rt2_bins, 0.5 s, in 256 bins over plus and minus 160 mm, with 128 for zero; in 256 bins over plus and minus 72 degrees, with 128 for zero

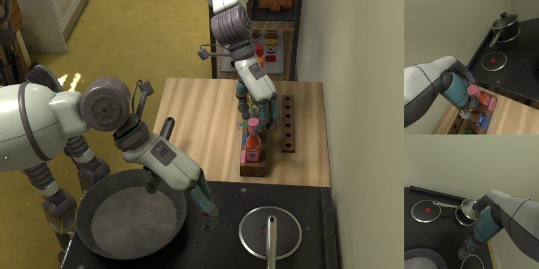R 805 -244 325, 0 0 -100, 100 0 0, 119, tips 21 -14 152, 30 130 154, 6 130 155. L 748 153 194, -2 -6 -100, -97 25 1, 38, tips 22 -29 153, 34 -87 155, 9 -86 154. Base. Camera 1191 -673 1084, -42 56 -71, 83 55 -5

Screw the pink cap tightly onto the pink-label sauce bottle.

0 128 128 128 128 128 128 0 128 128 128 128 128 128 128 128 128 128 127 128 132 128 214 174 128 128 128 128 128 128 128 128 128 128 128 128
